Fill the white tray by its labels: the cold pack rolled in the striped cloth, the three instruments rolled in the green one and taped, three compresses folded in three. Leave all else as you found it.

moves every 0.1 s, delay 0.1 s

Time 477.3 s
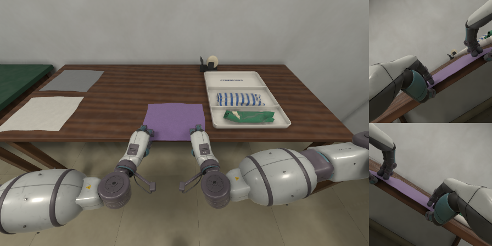C549 R510632342493571570492430571017t522543652i530579654m506581655e627583296 L460631341507571570493571430014t522459653i529425654m505425654e344585257 E500549

Lm501505499
hold
hold
Lt500500501
hold
hold
Li501502500
Lt499500500
hold
Lt499500499i500502500
Lm501505499
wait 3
Li499501499
hold
hold
Lm500504498
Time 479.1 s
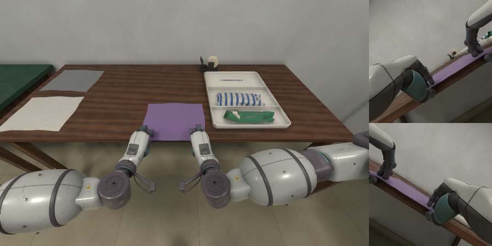C549 R510632342493571570492430571017t522543652i530579654m506581655e627583296 L460631340507571570493571430014t521459653i529425654m506425654e344585256 E500549

hold
hold
hold
Lm499504499
hold
hold
hold
Li501501500
Lm501504499
hold
hold
hold
hold
hold
Li499501500
hold
Li499502500
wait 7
Li501502499
hold
hold
Li500502499
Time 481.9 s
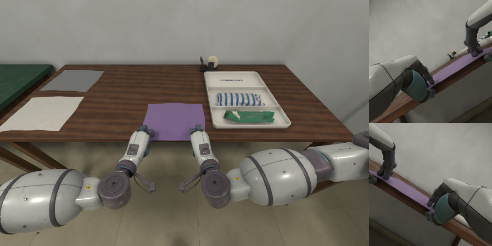C549 R510632342493571570492430571017t522543652i530579654m506581655e627583296 L460631340507571570493571430014t521459653i530425654m506425655e344585257 E500549

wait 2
Lm500504500
hold
Li499502500
hold
R500501503498500500500 L500504503497500499500
R500500504496500500500 L500503504495500500500t500501501m500505499
R500499504496500500500t500502500i500498500 L500501504495500500500t501501500i500501500m500502499
R501497503e499494502 L499500502t501496499i500503499m500502499
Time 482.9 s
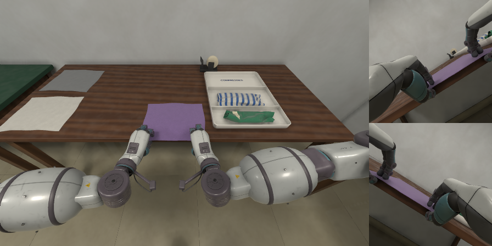C549 R510631343493573568492432572017t522542652i530579654m506580654e628582296 L460631341507572569493569428013t521460653i529426654m506426655e344585257 E500549

R501496501m500498500 L499499501t501493498i500504499m500502499
R500495500t500504499 L499497500
R500495500i500499500m500498500 L500496499
R501495500t500504499 L500496499
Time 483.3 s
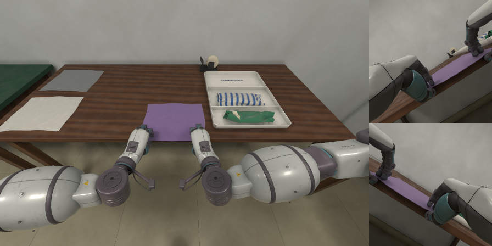C549 R510630342493574567492433574015t522542653i530577654m506578654e628581296 L460630340507574567493567426008t522457652i529430653m506428654e344584257 E500549

Ri500499499
Rt500504499i500499499 L500499501
R500500501m500499500 Lt500498500
Lm500501500
hold
Lt500497499
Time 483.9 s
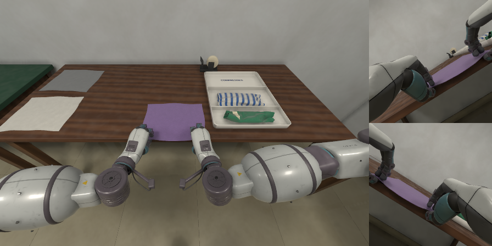C549 R510629342493574567492433574012t522543652i530576653m506576654e629580296 L460629340507574567493567426005t522456652i529431653m506429654e343583257 E500549

Lm500501500
Li500501500
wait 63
R500499501
L500499501
R500498501 L500498501
R500498501 L500498501
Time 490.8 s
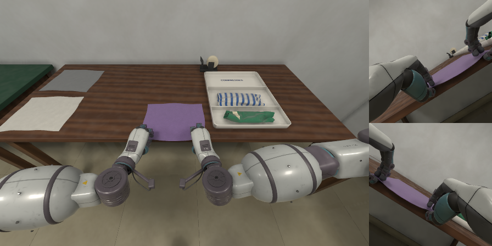C549 R510629342493574567492433574012t522543652i530576653m506576654e629580296 L460629340507574567493567426005t522456652i529431653m506430654e343583257 E500549

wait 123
Rt499501500i500501501m500501500 Lt500499500i500498500m500499500
Rt499496500i500503501m500503500 Lt500502501i500495501m500496501
Rt499493501i500503501 Lt500504501i501493501m500494501
L500500500
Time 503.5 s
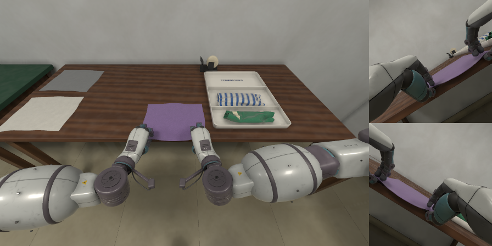C549 R510628342493574567492433574014t522542653i530577654m506577654e629580296 L460628340507574567493567426007t522456652i529430654m506429654e343583257 E500549

Rt499495500m500501500 Lt499504500
Rt500498500i500501500 L500500500t499503500
Lt500501500
Rt500502500i500499500m500499500 Lt500498500i500501500m500502500
Rt500505500i500496500m500496500 Lt500495500i500504500m500505500
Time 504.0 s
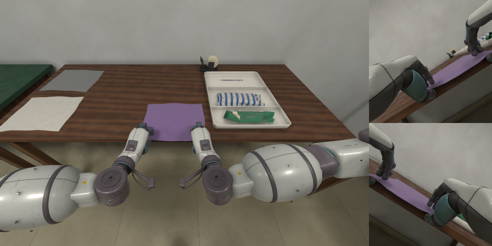C549 R510628343493574567492433574023t521536653i530580654m506579654e629580296 L460628340507574567493567426016t521461653i530424654m506424655e343583257 E500549

Lm500505500
Rt500504500i500496500m500496500 Lt500496500i500504500m500506500
Rt500504500i500496500m500496500 Lt500501500i500504500m500506500
Rt500499500i500496500m500496500 Li500504500m500506500
